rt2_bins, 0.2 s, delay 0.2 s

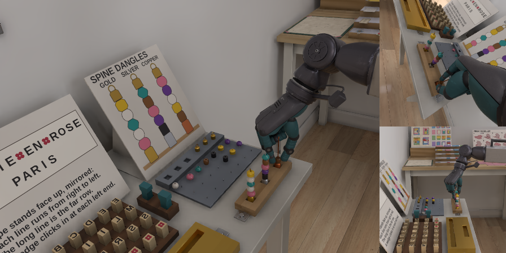R 637 198 839, -8 -6 -99, 46 88 -9, 0, tips 15 36 122, 16 62 122, 7 33 72, -8 29 66, -17 31 58. Base. Camera 186 635 1300, 76 -39 -51, -51 -85 -11

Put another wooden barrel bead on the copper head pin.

0 128 128 136 128 128 128 230 128 122 128 128 133 128 128 128 133 128 127 133 127 128 130 128 128 128
